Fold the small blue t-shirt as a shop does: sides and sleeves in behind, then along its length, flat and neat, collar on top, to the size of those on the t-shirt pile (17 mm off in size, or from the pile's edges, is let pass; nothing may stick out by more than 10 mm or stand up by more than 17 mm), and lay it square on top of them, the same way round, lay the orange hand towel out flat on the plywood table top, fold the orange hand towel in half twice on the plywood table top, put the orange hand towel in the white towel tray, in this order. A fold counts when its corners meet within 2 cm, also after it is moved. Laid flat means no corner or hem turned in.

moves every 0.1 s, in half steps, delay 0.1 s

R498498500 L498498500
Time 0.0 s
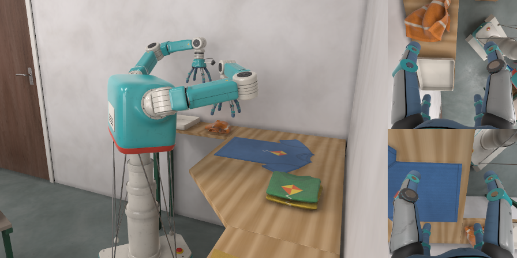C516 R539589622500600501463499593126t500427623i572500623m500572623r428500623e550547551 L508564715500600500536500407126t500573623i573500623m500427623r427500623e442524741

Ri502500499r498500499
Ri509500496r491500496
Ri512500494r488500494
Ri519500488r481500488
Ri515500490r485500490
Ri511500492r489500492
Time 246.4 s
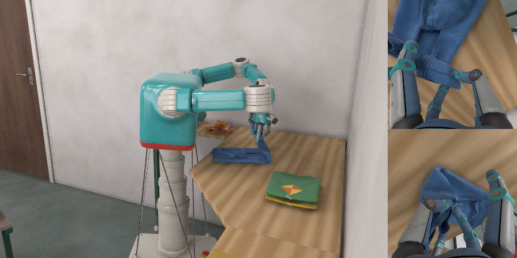C516 R573613594493600503406492532000t500492621i575500622m500505619r425500622e556554523 L576611627488599504406488532000t500508621i576500622m500495619r424500622e567543694

R422516504504506504500 L430512502502508504500
R422520504502508504500e497508488 L430516502502508506500
R422526506502506506500 L428522502502506506500
R424530504502506506500 L428528502502506504500
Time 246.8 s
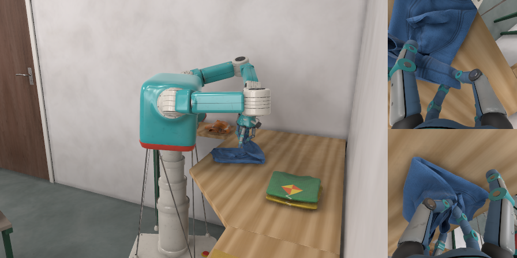C516 R554618594489599506408488537000t500492621i575500622m500505619r425500622e555557520 L559616627485599506409484537000t500508621i576500622m500495619r424500622e567542694

R424540504502506506500 L428538502502506506500
R422550504504506504500 L426546500502506506500
R432550504502504504500 L434546502502504504500
R444542503 L446542503502504502500
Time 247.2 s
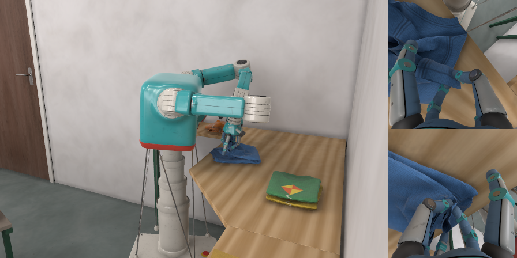C516 R539627595486599508410484540000t500492621i575500622m500505619r425500622e556563520 L545624628482598508411480540000t500508621i576500622m500495619r424500622e568546691

R456536503500502502500 L458534502
R464530502 L466528502e503514484
R476520501 L476520501e501510484
R486512501 L486512499e501504490
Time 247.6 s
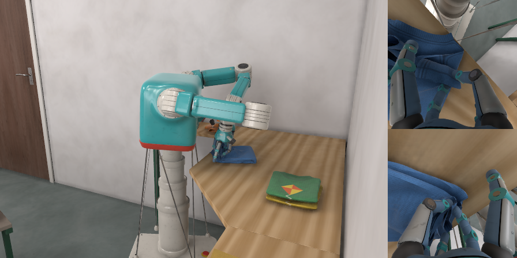C516 R530635595485599508411483541000t500492621i575500622m500505619r425500622e556570522 L537631628481598509411479541000t500508621i576500622m500495619r424500622e569550687

Le500504496
R498500500
hold
hold
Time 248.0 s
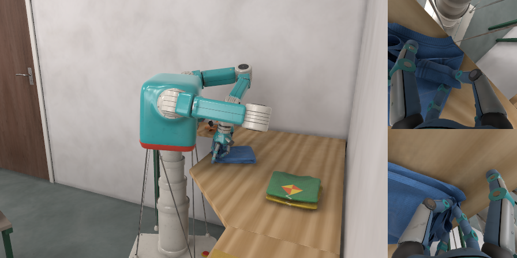C516 R529636596485599508411483541000t500492621i575500622m500505619r425500622e556571523 L536633628481598509411479541000t500508621i576500622m500495619r424500622e569551686

R498496496 L496506498
R498492494t500521484m500474478 L492512496m500527477
R498492494t500515489i506500497m500481486r494500498 L492508498t500486489i505500498m500520485r495500497
Rt500502498i512500494m500498498r486500492 Lt500499498i512500494m500502498r488500494
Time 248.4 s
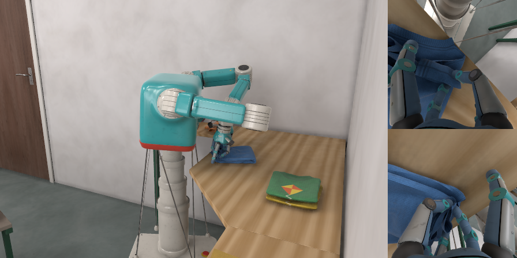C516 R529636595485599508411483541000t500492621i576500622m500505619r423500621e556571522 L535635628481598509411479541000t500508621i577500621m500495619r424500622e569552685

Rt500492502i518500489m500511504r485500491 L498498500t500508502i515500491m500489504r481500487
Rt500491502m500514505 Lt500509502i512500492m500485504
Rt500491502i510500492m500514505r490500492 Lt500510503i508500494m500484505r491500493
Rt500495501i506500495m500507502 Lt500504501i507500494m500492502r494500494
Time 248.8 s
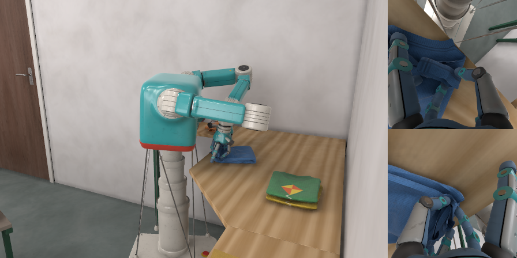C516 R529636594485599508411483541017t500484623i592500612m500515622r410500613e556571521 L535635628481598509411479541017t500516623i590500613m500486622r409500613e569552685

Rt500499500m500502500r495500496 Lm500498500r494500495
Lm500501500r497500497
Rm500499500 Lt500499500r497500497
Rm500499500
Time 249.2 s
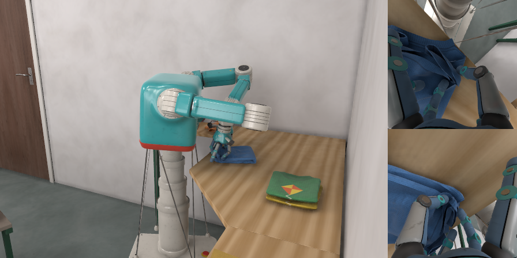C516 R529636595485599508411483541023t500482623i597500608m500519623r403500608e556571522 L535635628481598509411479541024t500518623i596500609m500481623r406500610e569552685

Lr497500497
L496498502
R488494503 L488496503
R478490505 L478492505
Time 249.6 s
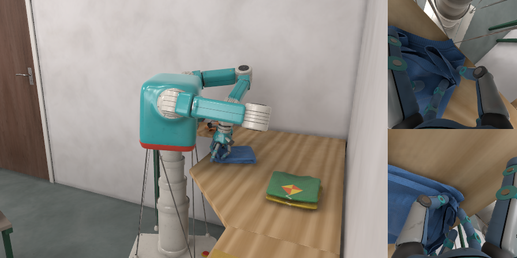C516 R529635595485599508411483541023t500482623i597500608m500518623r404500608e556571522 L534635628481598509411479541023t500518623i596500608m500482623r406500610e569552685

R474490505 L472492504
R474494505 L472496504
R478494507 L474496505502502506500
R480492505m500501500 L480492505501502510500t500501500
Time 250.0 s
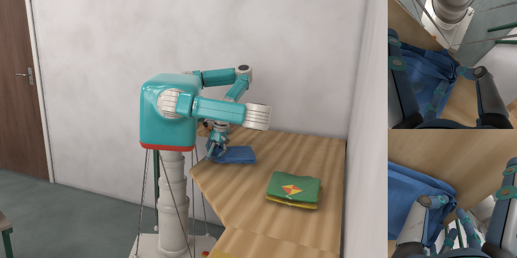C516 R524634596485599508411483541023t500482623i597500608m500518623r404500608e557571524 L529634629481598509411479541023t500518623i596500608m500482623r406500610e569552684

R488486501 L490486503501500510500
R498480498t500498500m500502500 L500480502501500510500t500502500m500499500
R506472492 L512472507502500508500
R511464487t500497500m500503500 L519466511502498506500t500503500m500497500
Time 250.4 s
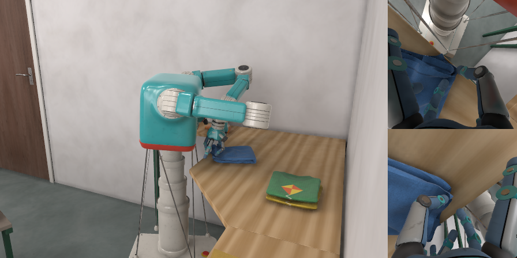C516 R523630595485599508411483541025t500481623i597500608m500519623r404500608e557569524 L528630630473596510414471541025t500520623i596500608m500481623r406500610e569552687

R517460477500500498500e490460467 L529462518502496500500t500502500
R524460467500498496500t500497500m500503500 L537460526500492494500t500503500m500496500
R537458456498496494500 L548460539499484486500
R545460446496494494500t500497500m500503500 L553462547499478480500t500502500m500497500e478448565
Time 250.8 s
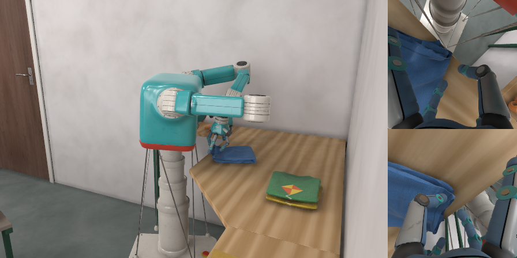C516 R529622588487599507410486540031t500478623i597500608m500522623r404500608e554560515 L536622636476597508410474535032t500523623i596500608m500478623r406500610e567545697

R543466450496494494500 L550466545499478480500e477454559
R532476460496494496500t500499500 L538474536499482482500t500501500
R517488479 L521486521501490490500
R506494492
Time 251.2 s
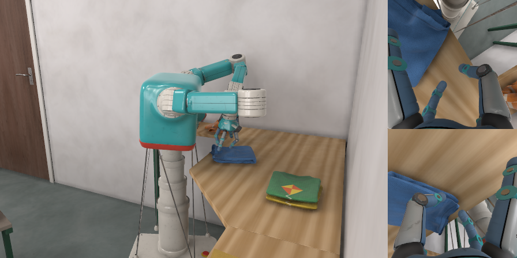C516 R536617580490599505408489537035t500476623i597500608m500524623r404500608e548554506 L545617643487599505404486523035t500524623i596500608m500476623r406500610e563538708

hold
hold
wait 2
R498498500
L498500500
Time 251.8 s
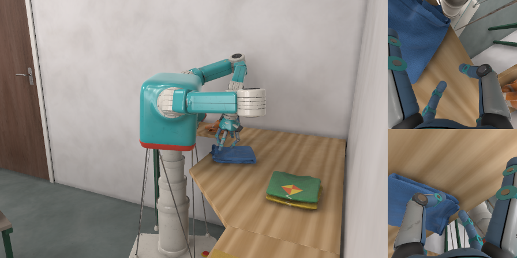C516 R536617580490599504408489537035t500476623i597500608m500524623r404500608e548554506 L545617643487599506404486523035t500524623i596500608m500476623r406500610e563538707

hold
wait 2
B500500501
B499500505
B498500512
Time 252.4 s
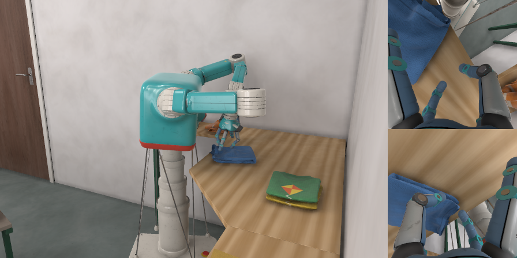C516 R536617580490599504408489537035t500476623i597500608m500524623r404500608e548554506 L545617643487599506404486523035t500524623i596500608m500476623r406500610e563538707

B497500519
B497501525
B496501531
B495502536
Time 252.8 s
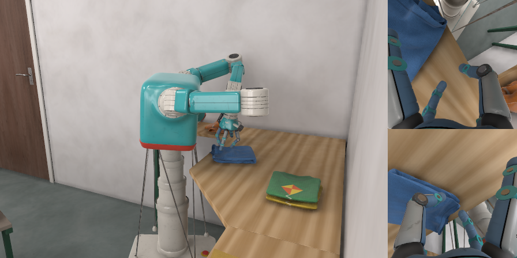C516 R537617583490599504406489532035t500476623i597500608m500524623r404500608e554554510 L542617646487599505403486518035t500524623i596500608m500476623r406500610e555538712

B493503542
B493505547
B492506554
R500498502 L500498502 B492507560
